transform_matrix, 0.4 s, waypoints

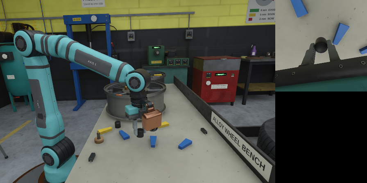R 152 -493 74, -1 0 -100, 82 -57 0, 31. Base. Camera -382 -809 435, 82 49 -28, 51 -86 -3
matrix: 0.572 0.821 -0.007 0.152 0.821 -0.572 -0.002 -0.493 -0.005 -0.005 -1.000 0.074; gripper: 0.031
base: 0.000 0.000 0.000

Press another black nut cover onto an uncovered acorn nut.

matrix: 0.408 0.913 0.000 0.249 0.913 -0.408 0.002 -0.407 0.001 0.000 -1.000 0.172; gripper: 0.001
